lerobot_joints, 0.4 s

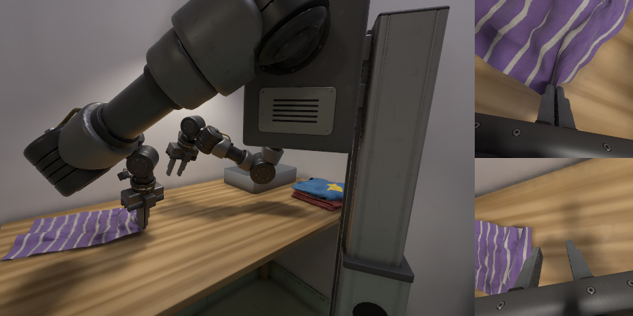R joints 19 9 -27 114 21 -105 36, 542 -186 139, 43 0 -90, -43 -88 -21, 36. L joints 56 10 -74 85 -83 -42 134, 501 39 41, 18 -11 -98, -34 -94 4, 2. Torso joints 825. Base. Camera -4 560 391, 35 -92 -21, -93 -36 2
{"right_j1.pos": 19.3, "right_j2.pos": 9.0, "right_j3.pos": -26.6, "right_j4.pos": 113.9, "right_j5.pos": 21.0, "right_j6.pos": -104.9, "right_j7.pos": 35.7, "right_grip.pos": 33, "left_j1.pos": 55.7, "left_j2.pos": 10.1, "left_j3.pos": -73.7, "left_j4.pos": 84.8, "left_j5.pos": -83.4, "left_j6.pos": -41.9, "left_j7.pos": 134.2, "left_grip.pos": 2, "t1.pos": 824.7, "forward.pos": 0.0, "left.pos": 0.0, "turn_left.pos": 0.0}

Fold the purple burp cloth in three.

{"right_j1.pos": 19.3, "right_j2.pos": 9.0, "right_j3.pos": -26.6, "right_j4.pos": 113.9, "right_j5.pos": 21.0, "right_j6.pos": -104.9, "right_j7.pos": 35.7, "right_grip.pos": 33, "left_j1.pos": 58.9, "left_j2.pos": 10.1, "left_j3.pos": -85.2, "left_j4.pos": 96.5, "left_j5.pos": -83.8, "left_j6.pos": -40.4, "left_j7.pos": 152.8, "left_grip.pos": 0, "t1.pos": 824.8, "forward.pos": 0.0, "left.pos": 0.0, "turn_left.pos": 0.0}
